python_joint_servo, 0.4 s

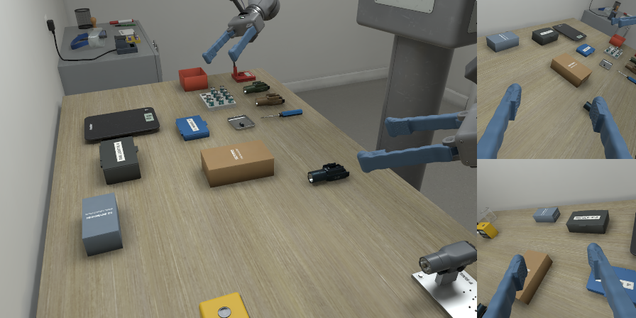R joints 43 91 -75 140 -9 -27 -69, 464 -265 227, 81 45 -39, 39 -89 -23, 84. L joints -6 52 18 108 -94 89 -81, 460 334 236, 36 -84 -41, -89 -44 10, 95. Camera 895 721 539, -37 -77 -51, -89 45 -4
right.servo_j([0.748, 1.590, -1.314, 2.450, -0.151, -0.473, -1.211])
right.gripper.move(0.084)
left.servo_j([-0.097, 0.911, 0.310, 1.878, -1.639, 1.559, -1.406])
left.gripper.move(0.095)

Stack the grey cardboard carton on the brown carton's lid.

right.servo_j([0.862, 1.270, -1.299, 2.290, 0.255, -0.670, -1.523])
right.gripper.move(0.015)
left.servo_j([0.176, 0.881, 0.052, 1.749, -1.737, 1.484, -1.324])
left.gripper.move(0.023)
